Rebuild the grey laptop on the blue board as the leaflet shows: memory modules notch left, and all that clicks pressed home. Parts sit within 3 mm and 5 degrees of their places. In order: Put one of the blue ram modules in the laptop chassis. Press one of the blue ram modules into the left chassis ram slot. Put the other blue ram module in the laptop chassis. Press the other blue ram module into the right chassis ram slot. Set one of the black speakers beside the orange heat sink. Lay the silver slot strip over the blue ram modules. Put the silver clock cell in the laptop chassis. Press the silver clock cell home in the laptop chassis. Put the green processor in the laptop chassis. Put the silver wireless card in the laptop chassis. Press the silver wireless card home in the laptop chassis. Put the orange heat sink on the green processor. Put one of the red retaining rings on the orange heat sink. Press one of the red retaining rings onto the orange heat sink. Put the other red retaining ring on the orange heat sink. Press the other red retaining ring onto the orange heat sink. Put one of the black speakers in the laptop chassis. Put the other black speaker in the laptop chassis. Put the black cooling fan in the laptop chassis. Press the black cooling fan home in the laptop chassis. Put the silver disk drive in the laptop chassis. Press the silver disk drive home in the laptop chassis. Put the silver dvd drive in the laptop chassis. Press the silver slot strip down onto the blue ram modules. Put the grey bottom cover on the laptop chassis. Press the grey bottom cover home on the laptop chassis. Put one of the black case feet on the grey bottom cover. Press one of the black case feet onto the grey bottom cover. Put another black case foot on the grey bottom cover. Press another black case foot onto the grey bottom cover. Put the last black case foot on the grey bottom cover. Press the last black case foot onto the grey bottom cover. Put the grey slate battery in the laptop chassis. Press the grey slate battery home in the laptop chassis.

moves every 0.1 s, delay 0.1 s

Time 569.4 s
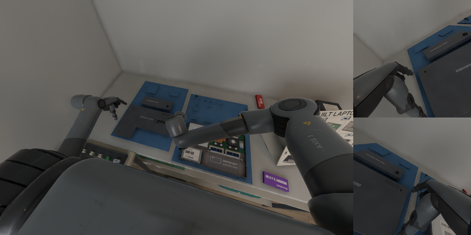C557 R494649334488599506537499593071t517487622i529605623m506544575r487540567e573567292 L405649358513599499483501401071t517513622i529396624m506456575r487460567e397606247 E515557

hold
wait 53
R501502497 L501503498
R502505495 L501506496
R502506495 L501507496499500500500
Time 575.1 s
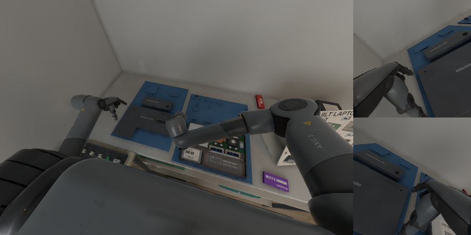C557 R494649334488599506537498593071t517487622i529605623m506544575r487540567e574567291 L405649358513599499483501401071t517513622i529396624m506456575r487460567e398607246 E515557

R502505496 L502507496
R501507497 L501508498
R500510499 L500509500
R500510500 L500510500
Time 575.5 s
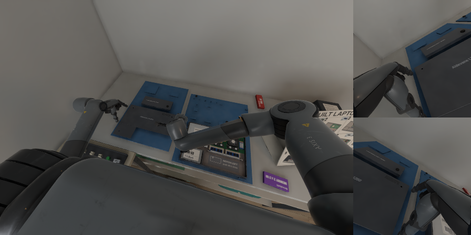C557 R495652332488599506537498593071t517487622i529605623m506544575r487540567e574569291 L406653357513599498483500401071t517513622i529396624m506456575r487460567e398607245 E515557

R500509500e497502500 L501509500
R497506501 L503505499
R494502502 L506501498
R493500502 L507500498
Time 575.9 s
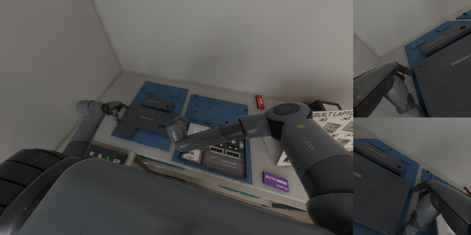C557 R494656332488599506537498593071t516487622i529605623m506544575r487540567e572570291 L406656356513599498483500401071t517513622i529396624m506456575r487460567e399608245 E515557

R493499502 L507500498
R496496501t502501500 L505497499
R497492500 L504493499
R497490500 L503490499t502500500i500498499
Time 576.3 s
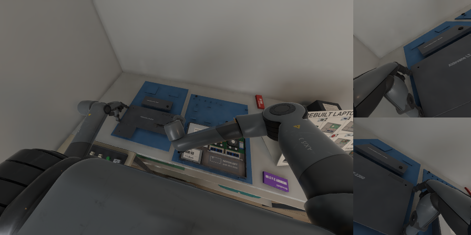C557 R493656333489599506537499593071t515487622i529605623m506544575r487540567e571571291 L408656356513599498483500401071t515513622i529396624m506456575r487460567e400608244 E515557

R497490500t504500500 L503491499t503500500
R497493500 L503495499
Rt505500500 Lt504500500i501497499
Li500496499
